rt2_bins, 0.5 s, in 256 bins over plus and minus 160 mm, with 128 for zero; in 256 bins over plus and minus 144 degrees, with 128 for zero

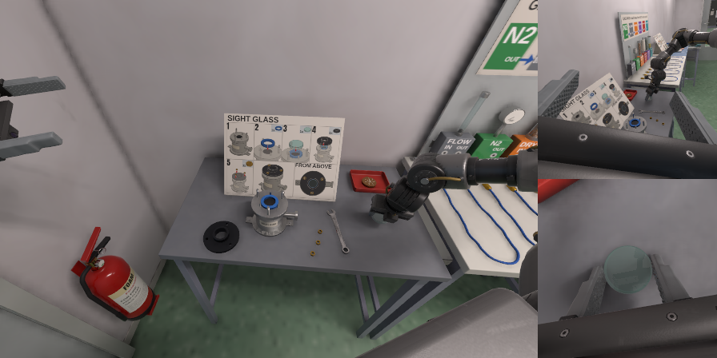R 449 -556 16, 32 -25 -91, -62 -79 0, 54. L 554 180 476, 0 -100 4, -94 -1 -34, 110. Base. Camera 128 -28 636, 69 -25 -68, -34 -94 0

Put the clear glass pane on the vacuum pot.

0 136 155 177 128 128 129 135 128 128 128 128 128 128 0 128 128 128
